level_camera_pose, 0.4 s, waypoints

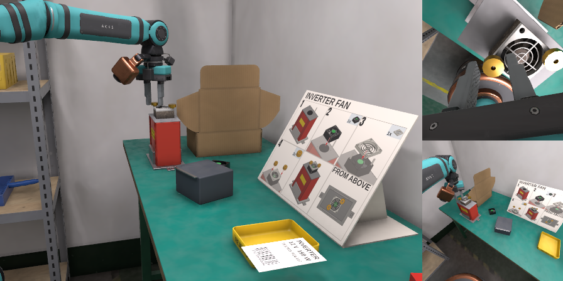R -191 206 1323, 0 100 0, 93 0 -38, 34. Camera 411, 0 25 97, 100 0 0
R452552581500600500593500462034

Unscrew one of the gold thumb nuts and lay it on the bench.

R452552581500600500592500462019
